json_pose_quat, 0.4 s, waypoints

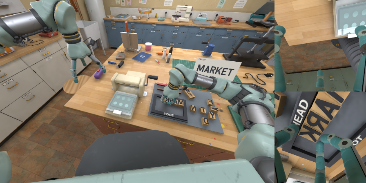R 440 -236 50, 1 0 -100, -94 34 0, 35, tips 0 -56 146, 9 4 146, -9 5 146. L 531 217 264, 0 0 -100, 0 -100 0, 142, tips 0 82 147, 71 -41 147, -71 -41 147. Base. Camera 105 -7 560, 66 -6 -75, -9 -100 0
{"right": {"position": [0.440, -0.236, 0.050], "rotation": [0.003, -0.575, 0.818, 0.000], "gripper": 0.035, "thumb": [0.000, -0.056, 0.146], "index": [0.009, 0.004, 0.146], "middle": [-0.009, 0.005, 0.146]}, "left": {"position": [0.531, 0.217, 0.264], "rotation": [0.000, -1.000, 0.000, 0.001], "gripper": 0.142, "thumb": [0.000, 0.082, 0.147], "index": [0.071, -0.041, 0.147], "middle": [-0.071, -0.041, 0.147]}, "base": [0.000, 0.000, 0.000]}

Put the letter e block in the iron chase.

{"right": {"position": [0.460, -0.254, 0.077], "rotation": [0.000, -0.723, 0.691, -0.002], "gripper": 0.034, "middle": [-0.009, 0.005, 0.147]}}
